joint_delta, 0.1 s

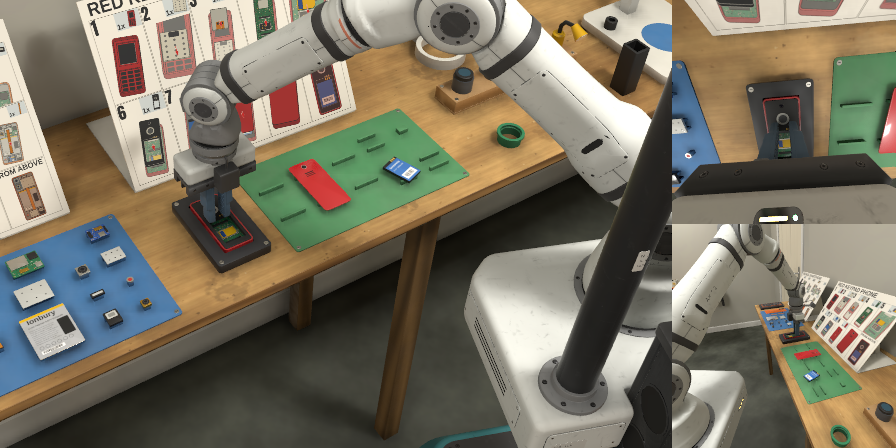R joints -63 45 85 0 50 42, 338 552 834, 0 0 -100, 35 -94 0, 14. Torso joints 442. Camera -704 681 1886, 67 -20 -72, -23 -97 6

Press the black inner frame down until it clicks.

R500505499500497500500
